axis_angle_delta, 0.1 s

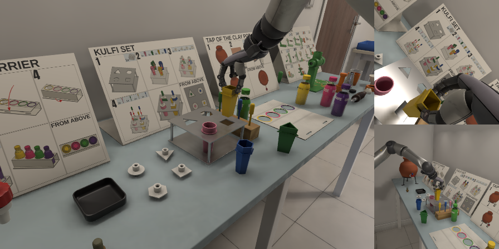R 304 -633 180, 0 0 -100, 75 -66 0, 28, tips 13 17 104, 20 58 105, 6 58 105, -8 35 47. Base. Camera 389 27 399, 5 -89 -46, -100 -6 2

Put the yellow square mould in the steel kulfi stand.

position: 0.1 0.2 -2.1; rotation: -0.75 0.66 -0.04 0.7; gripper: 1.3; thumb: 0.1 1.5 -0.3; index: -0.1 -0.7 -0.2; middle: 0.0 -0.7 -0.2; ring: 0.0 -0.1 0.1
